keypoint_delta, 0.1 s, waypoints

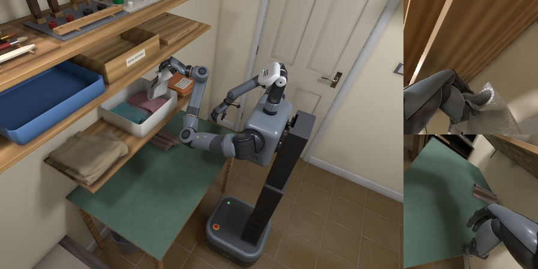R 213 1269 1430, -1 100 1, -90 0 -43, 36, tips 17 20 124, 26 73 124, 6 73 125, -15 73 121. L -165 742 1231, -85 51 15, 51 86 -8, 5, tips 9 -27 122, 23 -46 124, 6 -50 126, -13 -50 122. Base. Camera 1365, 5 71 70, 100 -7 0

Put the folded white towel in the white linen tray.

R500501500504499502496499499t500499500i500501500m500501500r500499500 L480500518500500492504508491t511467487i499517491m500513492r501502499 B500500499
